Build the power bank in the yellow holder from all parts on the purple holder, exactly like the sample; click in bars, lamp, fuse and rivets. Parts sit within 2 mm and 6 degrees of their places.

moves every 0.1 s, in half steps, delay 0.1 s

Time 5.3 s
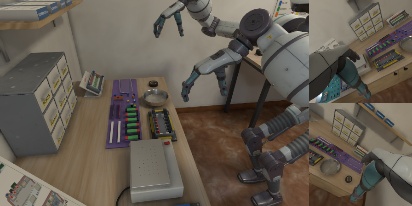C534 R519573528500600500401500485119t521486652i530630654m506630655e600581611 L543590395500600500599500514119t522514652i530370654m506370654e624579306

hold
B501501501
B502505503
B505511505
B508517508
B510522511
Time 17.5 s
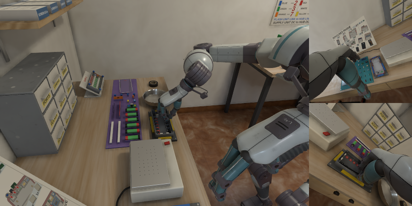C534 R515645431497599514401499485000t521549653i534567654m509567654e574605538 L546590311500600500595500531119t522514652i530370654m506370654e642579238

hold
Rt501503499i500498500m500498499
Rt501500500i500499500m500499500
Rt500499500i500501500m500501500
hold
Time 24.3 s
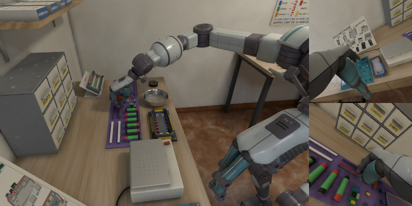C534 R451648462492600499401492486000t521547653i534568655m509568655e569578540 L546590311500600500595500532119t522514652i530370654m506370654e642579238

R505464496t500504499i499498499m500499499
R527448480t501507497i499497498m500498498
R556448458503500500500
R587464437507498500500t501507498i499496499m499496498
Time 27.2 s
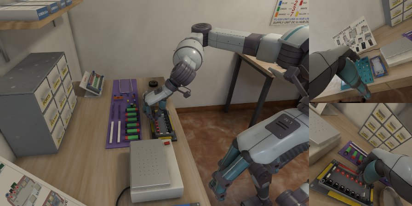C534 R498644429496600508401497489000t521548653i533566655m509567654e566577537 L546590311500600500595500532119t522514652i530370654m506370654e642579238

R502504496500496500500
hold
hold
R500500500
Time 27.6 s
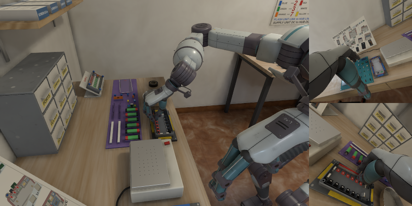C534 R498644429495600508401496487000t521548653i533566655m509567654e566577537 L546590311500600500595500531119t522514652i530370654m506370654e642579238

hold
hold
hold
R500500500
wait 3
Rt501507498m500497500
Rt500503499i500498500m500499500
Rt500499500i500501500m500500499
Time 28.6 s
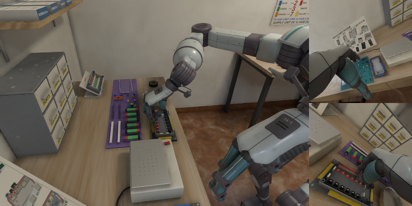C534 R498644429495600508401496487000t521548653i533566655m509567655e566577537 L546590311500600500595500532119t522514652i530370654m506370654e642579238

Rm500501499
hold
Rt500499500i500501500m500501500
Ri500502500m500502500
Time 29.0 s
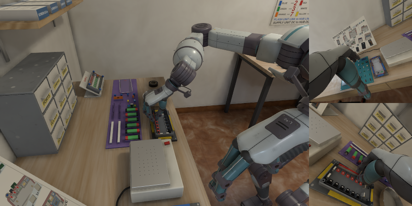C534 R498644429495600508401496487001t520546653i533567655m509568654e566577537 L546590311500600500595500532119t522514652i530370654m506370654e642579238

Rt500495500i500506500m500505500
Rt500497500i500505500m500504500
Rt501498500i500504500
hold
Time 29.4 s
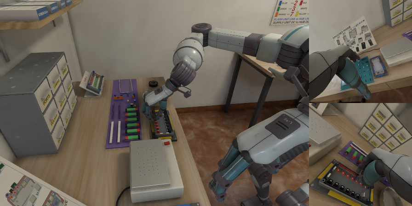C534 R498644429495600508401496487009t520543653i533572655m509573654e566577537 L546590311500600500595500532119t522514652i530370654m506370654e642579238

R500492497
R500478497
R487472510501490494500
R468474531500474487500
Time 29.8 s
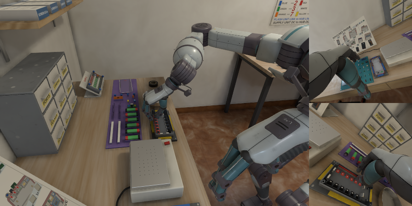C534 R498641428496600508401497486010t521543653i533573655m509573654e566576537 L546590311500600500595500532119t522514652i530370654m506370654e642579238

R450482550501460482500
R439490561500452480500
R432496566500446477500
R431496567502444479500e500490500
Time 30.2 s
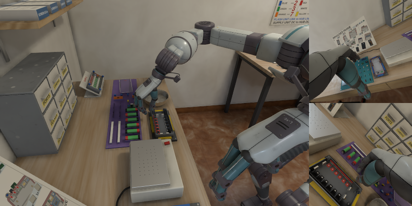C534 R488638438506599510409510459010t521543653i533573655m509573654e571574541 L546589311499600500595501531119t522514652i530370654m506370654e642579238

R429496566502444483500e486490488
R432496566502444489500
R435500569500444493500
R435500569496444498500
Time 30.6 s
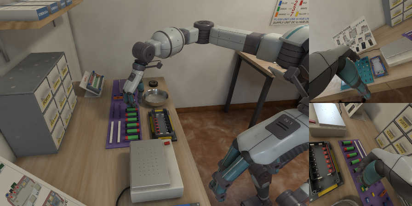C534 R474638452512598516435520427010t521543653i533573655m509573654e569573539 L546590311500600500595500532119t522514652i530370654m506370654e642579238

R436502571492444503500
R439502571488444507500
R440502570482444506500e469514468
R439502571479444506500
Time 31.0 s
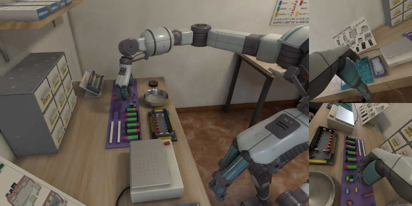C534 R459638468503599510473510404010t521543653i533573655m509573654e563577533 L546589311499600500595501531119t522514652i530370654m506370654e642579238

R439502566479448506500
R448506557481454502500
R457504545486462501500
R470504533492472499500
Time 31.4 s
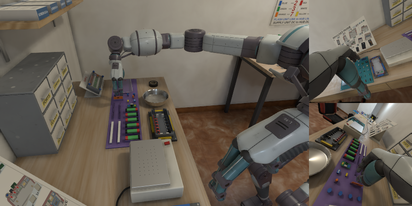C534 R448638478500600496503496400010t521543653i533573655m509573654e554580523 L546590311500600500595500532119t522514652i530370654m506370654e642579238

R482502519496484498500
R492500509500492500500
hold
hold
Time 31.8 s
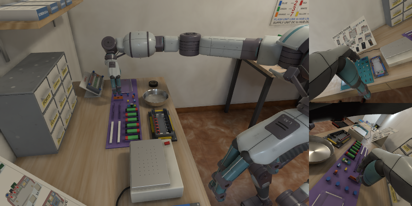C534 R445638482500600492514492401010t521543653i533573655m509573654e546582511 L546590311500600500595500531119t522514652i530370654m506370654e642579238

hold
hold
R502520499
R503538500
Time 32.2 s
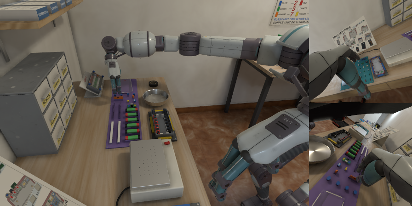C534 R445639482500600492514492401010t521543653i533573655m509573654e546582511 L546590311500600500595500532119t522514652i530370654m506370654e642579238

R501548502
R501542502
R500526500e499504498
hold
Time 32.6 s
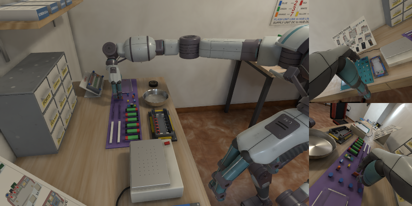C534 R445648482501600492514492401010t521543653i533573655m509573654e546586510 L546590311500600500595500532119t522514652i530370654m506370654e642579238

hold
hold
Rt500503500i501498500m500499500
Rt500506500i501495500m500496500
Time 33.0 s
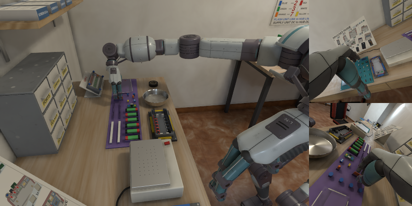C534 R445648482500600492514492401010t521543653i533573655m509573654e546585510 L546589311500600500595500532119t522514652i530370654m506370654e642579238

Rt500506500i500495500
Rt500506500i500494500m500496500
R500498500i500495500m500496500
R500484500t500500499i500499499m500495500
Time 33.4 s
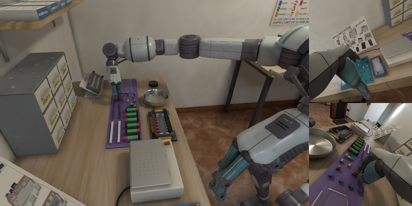C534 R445648482501600492514492401000t521548654i534568656m509568655e546585510 L546590311500600500595500532119t522514652i530370654m506370654e642579238

R505470496t501505498i499497498m500499499
R528458484t501510497i499496498m500499498
R557458469
R586470455m500497499
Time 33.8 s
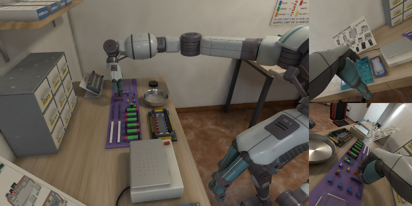C534 R449642480501600493514493401000t521549653i534567655m509568654e549583515 L546590311500600500595500532119t522514652i530370654m506370654e642579238

R602488443e579490595
R612500436e577490585
R617502432m499496498
R621504431
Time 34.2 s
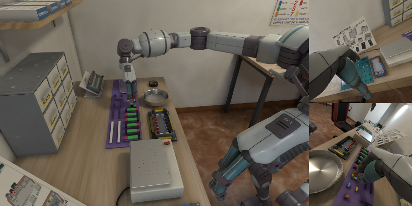C534 R470639468500600494514494401000t521550653i534567655m509569655e564581534 L546590311500600500595500531119t522514652i530370654m506370654e642579238

R621502431
R616502435
R605502441
R581502454e532492523
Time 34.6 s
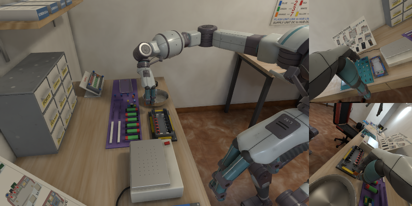C534 R494640455500600494514494401000t521549653i534567655m509568654e577580546 L546589311500600500595500531119t522514652i530370654m506370654e642579238

R552502469e521492514
R525502484e510496507
Re500502500
hold
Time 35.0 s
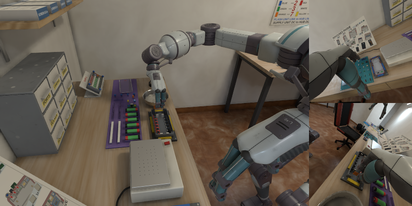C534 R504640449500600493514493401000t521549653i534567655m509568654e582579550 L546590311500600500595500532119t522514652i530370654m506370654e642579238

R500500500499500498500
hold
hold
hold
R501506502501500502500
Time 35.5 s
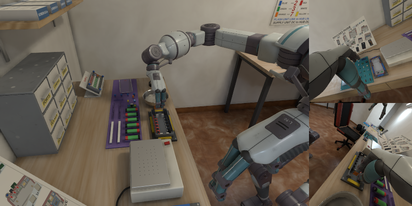C534 R504640449501600492514492401000t521549653i534567655m509568654e582579550 L546590311500600500595500532119t522514652i530370654m506370654e642579238

R501514502503498500500
R501516502503498500500
R500512503
R499506506
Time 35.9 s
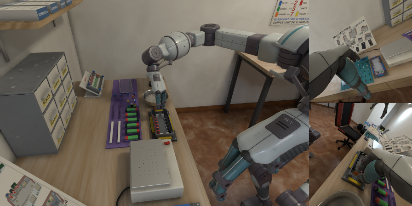C534 R504642450501600494515494401000t521549653i534567655m509568654e581579549 L546590311500600500595500532119t522514652i530370654m506370654e642579238

R500504507
R499504506
R500504503
R498508501
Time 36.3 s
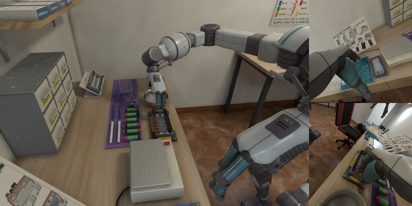C534 R504643451500600494515494401000t521549653i534567655m509568654e582580550 L546590311500600500595500531119t522514652i530370654m506370654e642579238

R500514500
R500516500
R502514499
R502510499
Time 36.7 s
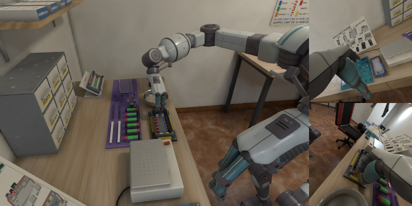C534 R504645451500600494515494401000t521549653i534567655m509568654e582580550 L546590311500600500595500532119t522514652i530370654m506370654e642579238

R502506499
hold
hold
hold
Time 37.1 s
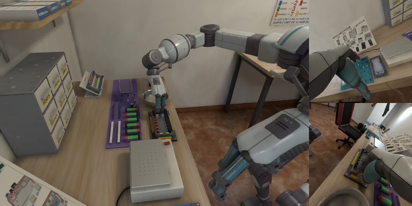C534 R504647451500600494515494401000t521549654i534568655m509568654e582580550 L546590311500600500595500532119t522514652i530370654m506370654e642579238

Rt501504499i499498499m500499499
Rt500501500i500499500m500499500
Rt500499500i500501500m500501500
hold
Rt500499500i500501500m500501500
Ri500502500m500502500
Rt500495500i500505500m500505500
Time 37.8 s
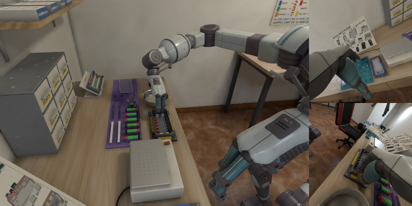C534 R504647451500600494515494401002t521547654i534569655m509569654e582580550 L546590311500600500595500532119t522514652i530370654m506370654e642579238

Rt500491499i500508500m500509500
Rt500491499i500508500m500509500
hold
Ri499502500m500501500
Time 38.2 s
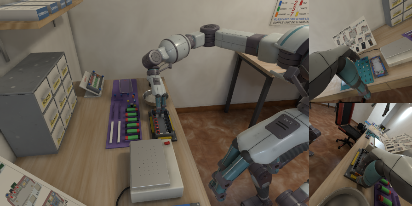C534 R504647451500600494515494401019t521539653i534577655m509579654e582580550 L546590311500600500595500532119t522514652i530370654m506370654e642579238

hold
R500492500
R500476500
R488464481
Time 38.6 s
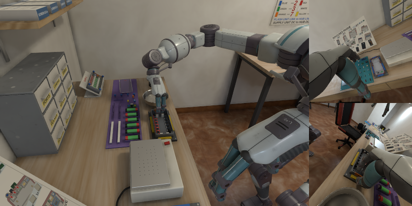C534 R504646451500600494515494401021t521538653i533579655m509579654e582580550 L546590311500600500595500532119t522514652i530370654m506370654e642579238

R469460448e458494471
R446472415e426496445
R432488393
R425502381503502500500
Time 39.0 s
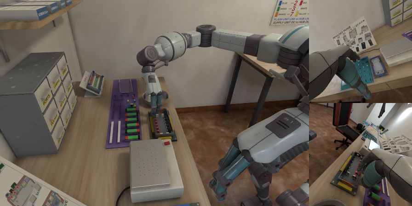C534 R497639439501600494515494401021t521537653i533579655m509579654e574579544 L546589311500600500595500532119t522514652i530370654m506370654e642579238

R426504378
R428504381e417510403
R431504389e424504402
R444502409
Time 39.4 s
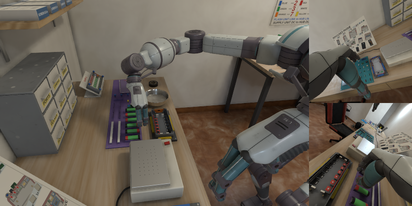C534 R482640414501600495514495401021t521537653i533579655m509579654e555582524 L546589311500600500595500532119t522514652i530370654m506370654e642579238

R460504437
R478500467
R493502488
R499500498
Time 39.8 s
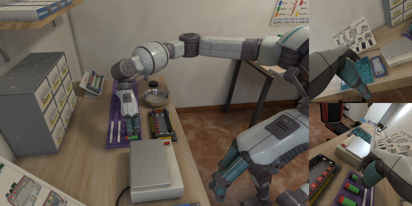C534 R475640402501600495514495401021t521537653i533579655m509579654e546583510 L546590311500600500595500531119t522514652i530370654m506370654e642579238

hold
hold
hold
R498522501
R497542500
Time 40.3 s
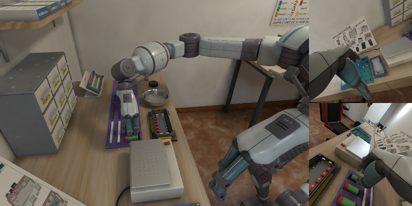C534 R475640402500600495514495401021t521537653i533579655m509579654e546583510 L546590311500600500595500532119t522514652i530370654m506370654e642579238

R497552500e499516496
R497544500
R500526500
hold
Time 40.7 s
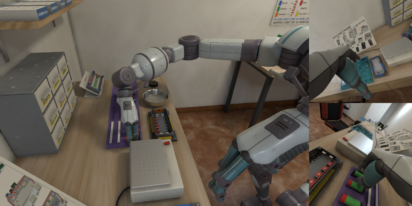C534 R475650402500600495514495401021t521537653i533579655m509579654e546586509 L546590311500600500595500532119t522514652i530370654m506370654e642579238

hold
R500500500
Rt500501501i500498500
Rt500504501i500494500m500496501
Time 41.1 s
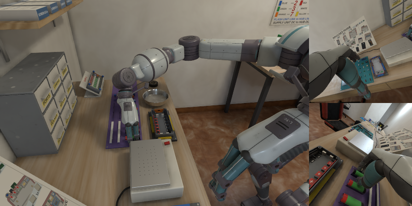C534 R475650402500600495514495401020t521538653i533578655m509579654e546587509 L546590311500600500595500532119t522514652i530370654m506370654e642579238

Rt500505500m500496500
Rt500506500m500495500
Rt501503499m500499499
Rt501507498i500495499m500498499
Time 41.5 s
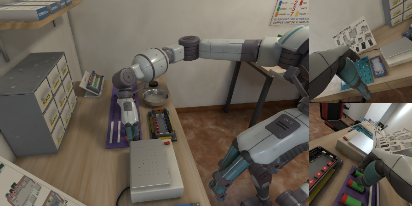C534 R475650402500600495514495401015t521540654i534575655m509575655e546587509 L546590311500600500595500532119t522514652i530370654m506370654e642579238

Rt501511497i499493498m500496498
Rt501513496i499492497m500494498
R500498500
R500482500
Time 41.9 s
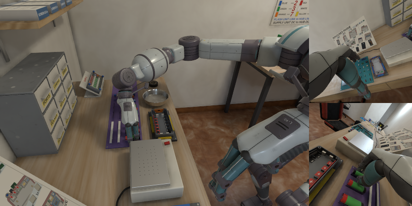C534 R475650402500600495514495401013t521541653i534574655m509575654e546587509 L546590311500600500595500532119t522514652i530370654m506370654e642579238

R504464502498500501500
R529448508492500499500
R558446517485500496500e537488560
R592464529476500495500e562500589
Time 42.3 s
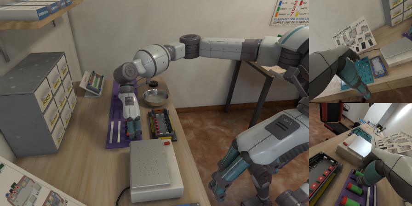C534 R478643403501600491514491401013t521541653i534574655m509575655e547585512 L546590311500600500595500531119t522514652i530370654m506370654e642579238

R614484535469500496500e580510603
R620502537466500495500
R612504533468500494500
R582512523476498495500
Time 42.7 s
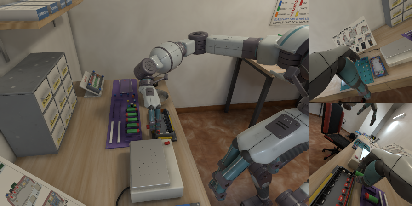C534 R501639409502596471513471405013t521541653i534574655m509575655e562586532 L546589311500600500595500531119t522514652i530370654m506370654e642579238

R548516514485498496500
R518512504
R507506500498500497500
hold
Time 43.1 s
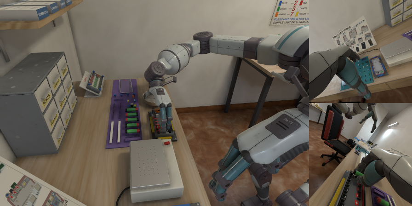C534 R510641411504593463513463408013t521541653i534574655m509575655e571589541 L546590311500600500595500532119t522514652i530370654m506370654e642579238

Rt503513497
hold
hold
hold
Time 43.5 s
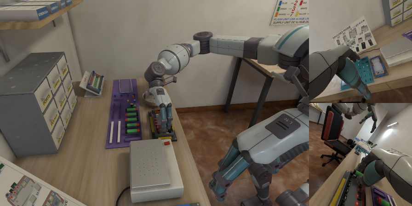C534 R510641411505593463513462408013t521541654i534574655m509575655e571589541 L546590311500600500595500532119t522514652i530370654m506370654e642579238

R498510501
R498518501500502503500
R500524500498504504500
R500520500
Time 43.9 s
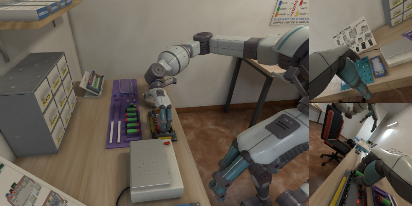C534 R510643411504593462512462408013t521541654i534574655m509575655e572590541 L546590311500600500595500532119t522514652i530370654m506370654e642579238

R500512500500502503500
Re501496502
hold
hold
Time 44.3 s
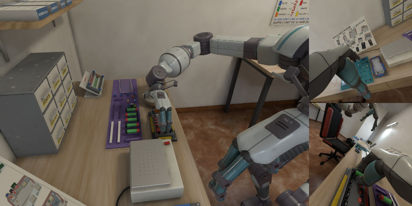C534 R510646411502592462512462408013t521541654i534574655m509575655e572590541 L546590311500600500595500532119t522514652i530370654m506370654e642579238

R500500500
R498504501
R500508500
R500510500
R500510500
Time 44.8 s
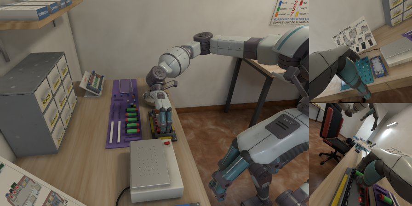C534 R509647411502592462512462408013t521541654i534574655m509575654e572590541 L546590311500600500595500532119t522514652i530370654m506370654e642579238

R500500500
hold
hold
hold
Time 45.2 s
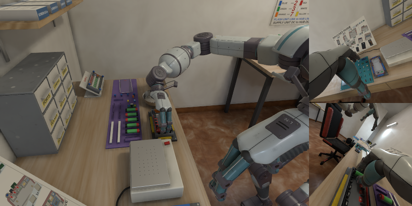C534 R509647411502592462512462408013t521541654i534574655m509575654e572590541 L546590311500600500595500532119t522514652i530370654m506370654e642579238

hold
R500500500
Rt501508498i499496499m500497499
Rt500501500i500499500m500499500
Rt500499500i500501500m500501500
hold
Rt500500499i500501500m500501500
